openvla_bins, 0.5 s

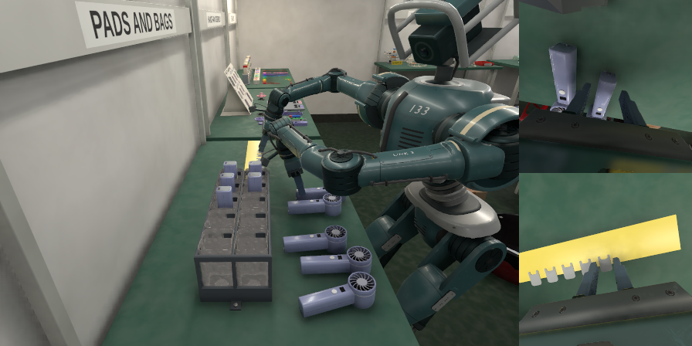R 8 -105 1250, -32 84 43, 2 -45 89, 28. L 135 45 1014, 33 84 42, 0 -45 89, 52. Base. Camera 1351, -2 -89 -45

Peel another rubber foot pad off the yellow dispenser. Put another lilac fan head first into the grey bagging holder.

128 134 131 129 127 130 64 129 146 137 128 128 128 121 128 128 128
